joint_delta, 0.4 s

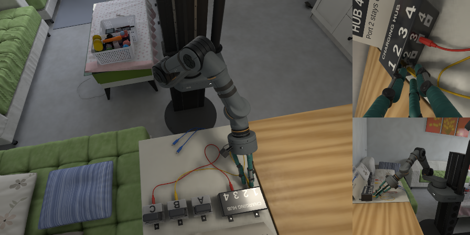R joints 54 -90 36 100 -94 25 -47, 676 122 800, 72 7 -69, -25 -90 -36, 25. Torso joints 560. Base. Camera 790 -115 1582, -50 0 -86, 15 99 -9

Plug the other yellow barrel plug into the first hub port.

R481506477518524523484499 B500500500
